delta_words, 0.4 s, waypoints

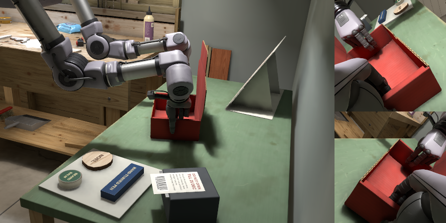R 43 475 976, 3 100 -1, 2 1 100, 8, tips 15 33 123, 21 56 123, 5 56 122, -12 43 52, -28 40 51. L 59 478 1203, 2 100 3, 3 -4 100, 3, tips 14 -30 124, 21 -48 123, 5 -48 123, -12 -43 55, -28 -40 52. Base. Camera 515, 2 39 92, 100 -5 0

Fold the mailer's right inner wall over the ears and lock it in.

R left 10 down 20 away 4 tipnear 2 tipleft 2 close 8t501515496i500500500r500500503l500500501 L left 7 down 15 tipnear 1 tipleft 1 close 3t506460481i499513493m500515491r500500502l500501501 B500500500
